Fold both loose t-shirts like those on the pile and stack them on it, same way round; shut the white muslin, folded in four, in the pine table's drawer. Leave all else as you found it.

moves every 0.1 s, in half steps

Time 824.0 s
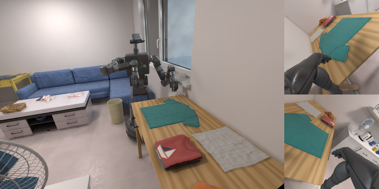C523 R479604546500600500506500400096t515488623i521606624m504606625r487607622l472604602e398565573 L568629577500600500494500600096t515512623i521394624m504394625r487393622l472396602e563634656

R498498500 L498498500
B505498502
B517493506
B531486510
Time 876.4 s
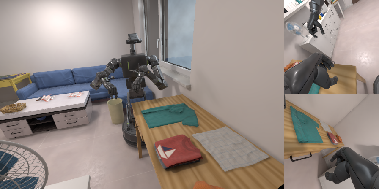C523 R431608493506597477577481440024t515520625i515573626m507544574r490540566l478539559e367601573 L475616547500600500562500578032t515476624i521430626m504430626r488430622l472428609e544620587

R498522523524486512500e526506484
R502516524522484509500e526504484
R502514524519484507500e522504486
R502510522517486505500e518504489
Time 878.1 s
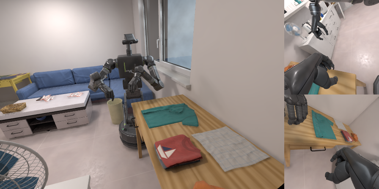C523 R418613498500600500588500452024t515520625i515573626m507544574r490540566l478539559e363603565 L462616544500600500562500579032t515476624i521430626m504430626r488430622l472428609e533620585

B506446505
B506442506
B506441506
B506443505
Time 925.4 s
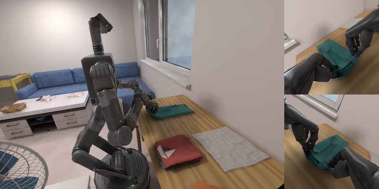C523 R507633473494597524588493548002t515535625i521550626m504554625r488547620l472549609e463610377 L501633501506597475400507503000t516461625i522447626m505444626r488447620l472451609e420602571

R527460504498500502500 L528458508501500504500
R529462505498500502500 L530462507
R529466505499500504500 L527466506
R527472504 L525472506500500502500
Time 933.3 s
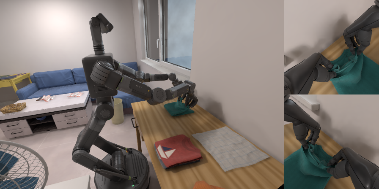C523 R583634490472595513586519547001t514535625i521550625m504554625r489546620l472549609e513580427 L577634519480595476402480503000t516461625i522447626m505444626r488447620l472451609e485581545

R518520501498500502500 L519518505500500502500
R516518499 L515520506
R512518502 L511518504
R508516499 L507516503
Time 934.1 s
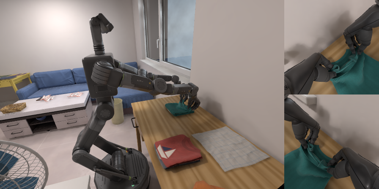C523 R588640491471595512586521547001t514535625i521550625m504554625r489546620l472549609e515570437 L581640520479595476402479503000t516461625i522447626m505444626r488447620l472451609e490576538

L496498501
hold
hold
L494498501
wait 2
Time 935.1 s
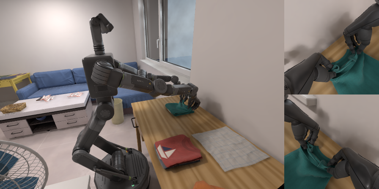C523 R589640491474596513587518547002t515536625i522551626m504555625r488550620l471552610e515571436 L582640520482595476402482502001t515461625i521446626m504444625r488445621l471448610e489578539

R504498499505500491500t500488499i500518500m500515500r499518502l500521501 L506496499500500490500t500516499i500485499m499489499r500488501l500478500
R504496501507500491500t500484500i499517500m500514500r500519501 L508498501500500488500t500519500i499484500m500487500r500486501l501484500
R507498503506500489500t500484501i499517499m500511501l501508499 L508498499500500488500t500519500i499485499m500489500r500491500l501492499
R509498503506500489500t500493500i500507499m500504500r500507500l501505499 L508498501500500488500t500507500i500493500m500494501l501495499
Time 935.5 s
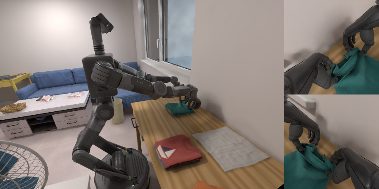C523 R591640492480597517588509547034t515522624i521571626m504571625r488570622l472570610e515574432 L584640521490597476401490502034t515478624i521429625m504429625r488430622l472430610e488580540

R509498503506500489500t500499500m500501500l501504499 L510496500498500488500t500501500i500498499
R509498503506500489500i500499500 L512496502500500486500i500501500
R511496502506500487500 L512498502499500484500i500501500m500501500
R514496502508500485500 L515498504499500484500
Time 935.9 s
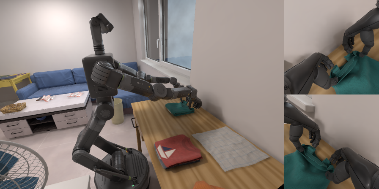C523 R594640493488597521588500548034t515522624i521572625m504571625r488571622l473574609e514576431 L588640521500597476400500503034t515478624i521429625m504429626r488429622l472426609e487581541

R517496503508500485500 L517498503499500484500
R517496503510500484500 L517496503499500482500
R517496503510500484500 L517496503499500482500
R514498502508500487500 L515496504499500484500
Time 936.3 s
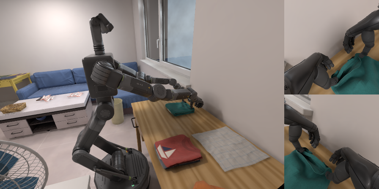C523 R599640494499596527587488547034t515522624i521571625m504571625r488571622l473574609e513578431 L592640522511596475401512503034t515478624i521429625m504429626r488429622l472426609e486583540

R512492502506500487500 L512492502499500484500
R510480498506500487500 L509482505500500486500
R509468492506500489500 L506468511500500488500
R508456485505500491500 L503456516500500490500
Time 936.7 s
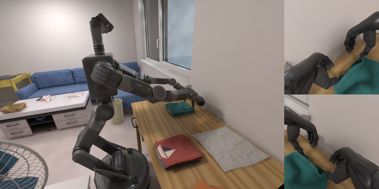C523 R602636494506595531586479547034t515522624i521571625m504571625r488571622l473574609e513579429 L595636524520595475402521503034t515478624i521429625m504429626r488429622l472426609e485584541

R505450481503500493500 L499450516501500492500
R498452478501500496500 L492450513
R494456477 L484456513
R483462472498500498500e498512450 L473462510502500500500e477508536
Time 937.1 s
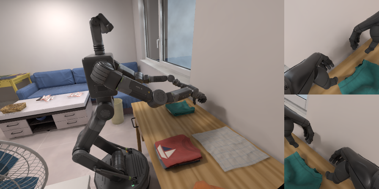C523 R602627489509594532585476547034t515522624i521571625m504571625r488571622l473574609e513582420 L593627527522594476403524503034t515478624i521429625m504429626r488429622l472426609e482585547

R475464470496502499500e495514444 L464466506504500501500e474510539
R462466466494502501500e489522445 L456466503505498503500
R455468463494502503500e482524450 L447468500505498505500
R449470460493500505500 L439470500505498507500
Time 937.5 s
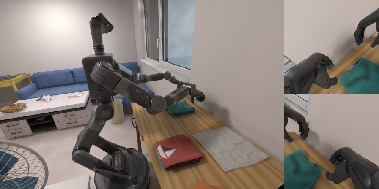C523 R595621482509596528586478546034t515522624i521571625m504571625r488571622l473574609e510587408 L584621528521596479402521502034t515478624i521429625m504429626r488429622l472426609e475588555

R447474460491500506500 L437472498508500509500
R463484473492500503500 L457482499505500507500
R484492488496500503500
hold
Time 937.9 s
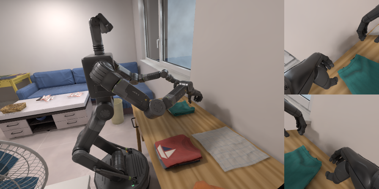C523 R589618477507597524587482547034t515522624i521571625m504571625r488571622l473574609e508589401 L577618528517597482402518502034t515478624i521429625m504429626r488429622l472426609e470589559

hold
hold
hold
hold
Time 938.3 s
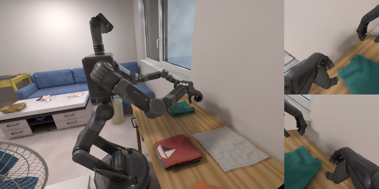C523 R589618478507597524587483547034t515522624i521571625m504571625r488571622l473574609e508588401 L577618528517597482402518503034t515478624i521429625m504429626r488429622l472426609e470589559

R498496500 L497496496
hold
hold
hold
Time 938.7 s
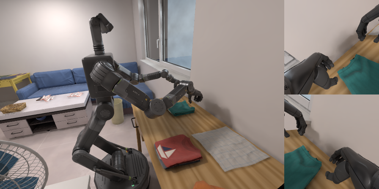C523 R589618478507597524587483547034t515522624i521571625m504571625r488571622l473574609e508588402 L577618528517597482402518503034t515478624i521429625m504429626r488429622l472426609e471589559

R490488477498496500500t500497500i500503500m500503500r500504500l500503500 L491498491500498502500t500503500i500497500m500497500r500497500l500497500
R482480452498492500500t500491500i500509500m500509500r500509500l500509500 L481498483502496502500t500507500i500493500m500493500r500493500l500493500
R479474431496488501500t500486500i500514500m500514500r500512500l500514500 L472498476504494501500m500493500r500493500
R476474425496484501500t500483500i500516500m500517500r500514500l500515499 L467498473504494501500
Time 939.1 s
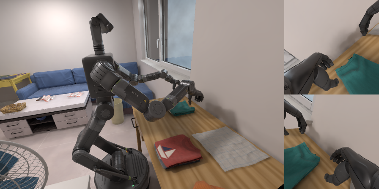C523 R586615468505597522583484553054t515512624i521582625m504582625r487581622l472585609e507588394 L573618524516597484401516500046t515484624i521423625m504423626r488422622l472420609e469591559

R475472423496482501500r500512500 L467498473504494501500
R473470419496480501500m500506500 L465502471504492501500
R471468420494476503500l500501500 L465504469504492501500
R467468422494474503500 L464506467504492501500
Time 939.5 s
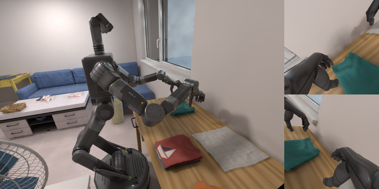C523 R580609451501598519575486565073t515503624i521590625m504591625r487591622l472592608e504584380 L566619519516598488401516495048t515485624i521422625m504422626r488421622l472420609e466595557

R466470428494472501500 L466506467504492501500
R464474437492470499500 L467506469504492501500
R462478451492468499500 L467508469505492503500
R460480464492468501500 L467510469505492503500
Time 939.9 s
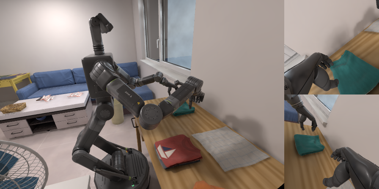C523 R573604439498599514559490580073t515503624i521590625m504591625r487591622l473591608e501580369 L560621512515599492402514490048t515485624i521422625m504422626r488421622l472420609e464598554

R460486476494466501500 L471510470504492501500
R459486486494464499500 L473512472504492501500
R456490493493462497500 L475514472504492501500
R457490497493462497500 L477514473504492501500
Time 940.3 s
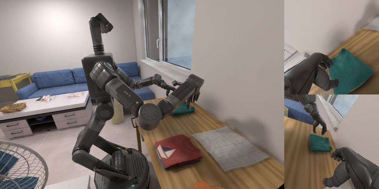C523 R565602436497600509536493593073t515503624i521590625m504591625r487591622l473591608e500577365 L555624506515599496402514484048t515485624i521422625m504422626r488421622l472420609e462602550

R461492498493460497500 L478520475504492501500
R464492500493460497500 L480524477506494501500
R466492501493462497500 L485530480504494501500e495510485
R466494505493462497500 L487532480504494499500
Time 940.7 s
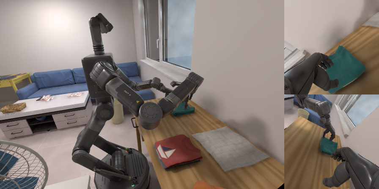C523 R558601435498600504509497599073t515503624i521590625m504591625r487591622l473591608e501576365 L552629501514599500403514480048t515485624i521422625m504422626r488421622l472420609e461604545

R469494507495464497500 L487534484504494499500
R471496509495466497500 L490532485
R475496508497470496500 L492528487502496502500
R479496509498474498500 L492524489
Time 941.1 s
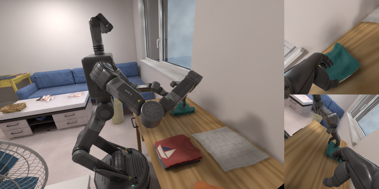C523 R553601436500600501486499599073t515503624i521590625m504591625r487591622l473591608e503575367 L550636498513599503404514477048t515485624i521422625m504422626r488421622l472420609e459607542

R487498506498484498500 L495514495502498500500
hold
R496496503500500500500
R498496502
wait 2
L498498502
R496498503 L499500504
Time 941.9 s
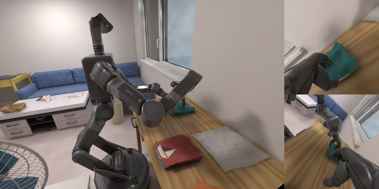C523 R552601437500600500482500598073t515503624i521590625m504591625r487591622l473591608e503575368 L550638498514599503404514477048t515485624i521422625m504422626r488421622l472420609e459607541

L499500506
hold
R498498502
hold
hold
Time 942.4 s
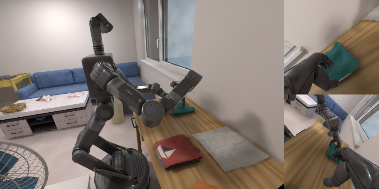C523 R552601437500600500482500598073t515503624i521590625m504591625r487591622l473591608e503575368 L550638498514599503404514477048t515485624i521422625m504422626r488421622l472420609e459607541

L498502500
L496508501
L496514501
L496518501
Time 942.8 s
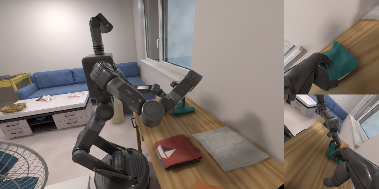C523 R552601437500600500482500598073t515503624i521590625m504591625r487591622l473591608e503575368 L550640498514599503404514477048t515485624i521422625m504422626r488421622l472420609e458608541

L498520500
L498520500
L498518502
L496518503
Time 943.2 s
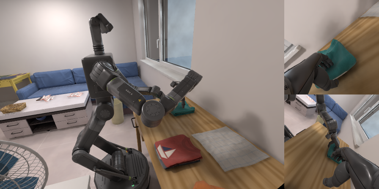C523 R552601437500600500482500598073t515503624i521590625m504591625r487591622l473591608e503575368 L550645498514599503404514477048t515485624i521422625m504422626r488421622l472420609e457608540

L496516503
L498512500
L498506500
hold
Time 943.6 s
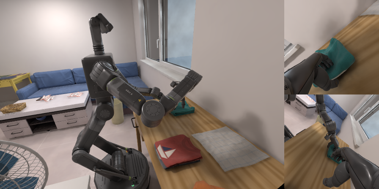C523 R552601437500600500482500598073t515503624i521590625m504591625r487591622l473591608e503575368 L550647498514599503404514477048t515485624i521422625m504422626r488421622l472420609e456609540

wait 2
L500500502t500494500i500505500m500505500r500505500l500506500
L502502502
L505500503t500494500i500505500m500505500r500505500
Lt500496500i500505500m500506500r500505500l500505500
